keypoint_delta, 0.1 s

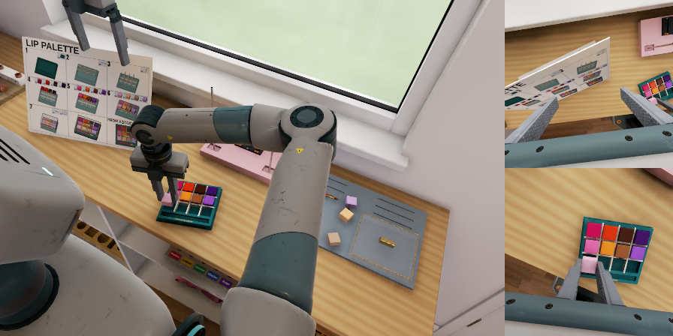R -187 754 537, 0 100 -1, 99 0 -16, 28. L -369 496 820, 0 100 0, 89 0 -45, 128. Base. Camera 813, 4 76 65, 100 -6 0

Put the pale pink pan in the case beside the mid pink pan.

R500502500527500496471501505 L500500500500500500500499500 B500500500
